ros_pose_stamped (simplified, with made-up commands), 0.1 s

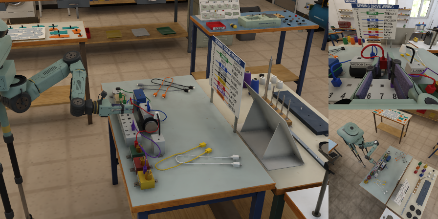R 775 -117 163, 99 10 -14, 11 -99 2, 18. Base. Camera 704 -1753 1060, 13 86 -49, 99 -14 1
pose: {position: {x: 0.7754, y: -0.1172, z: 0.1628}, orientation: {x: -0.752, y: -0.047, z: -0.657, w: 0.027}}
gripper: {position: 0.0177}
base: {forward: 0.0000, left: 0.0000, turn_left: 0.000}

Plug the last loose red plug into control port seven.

pose: {position: {x: 0.7746, y: -0.1173, z: 0.1208}, orientation: {x: -0.752, y: -0.042, z: -0.657, w: 0.034}}
gripper: {position: 0.0083}
base: {forward: 0.0002, left: -0.0001, turn_left: 0.000}
